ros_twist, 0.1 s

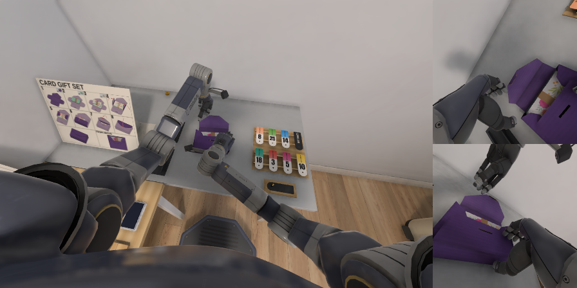R 485 55 33, 32 -5 -95, 93 -20 32, 61, tips 15 8 124, 21 85 126, 4 84 125, -12 85 121, -27 87 109. L 611 170 84, -37 24 -90, -89 19 41, 58, tips 15 -9 124, 22 -81 125, 4 -84 125, -12 -85 122, -28 -87 109. Base. Head 10 57. Camera 102 13 643, 53 9 -84, 17 -98 0

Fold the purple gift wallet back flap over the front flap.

right_twist: {linear: {x: 0.000, y: 0.000, z: 0.000}, angular: {x: 0.00, y: 0.00, z: 0.00}}
right_gripper: {position: 0.059}
right_thumb: {thumb_x: 0.000, thumb_y: 0.008, thumb_z: 0.011}
right_index: {index_x: 0.000, index_y: 0.000, index_z: 0.000}
right_middle: {middle_x: 0.005, middle_y: 0.016, middle_z: 0.006}
right_ring: {ring_x: 0.000, ring_y: 0.000, ring_z: 0.000}
right_little: {little_x: 0.000, little_y: 0.000, little_z: 0.000}
left_twist: {linear: {x: 0.053, y: 0.021, z: -0.014}, angular: {x: 0.00, y: 0.00, z: 0.00}}
left_gripper: {position: 0.058}
left_thumb: {thumb_x: 0.000, thumb_y: 0.000, thumb_z: 0.000}
left_index: {index_x: 0.000, index_y: 0.000, index_z: 0.000}
left_middle: {middle_x: 0.000, middle_y: 0.000, middle_z: 0.000}
left_ring: {ring_x: 0.000, ring_y: 0.000, ring_z: 0.000}
left_little: {little_x: 0.000, little_y: 0.000, little_z: 0.000}
cmd_vel: {linear: {x: 0.000, y: 0.000}, angular: {z: 0.00}}
head: {pan: 0.00, tilt: 0.00}
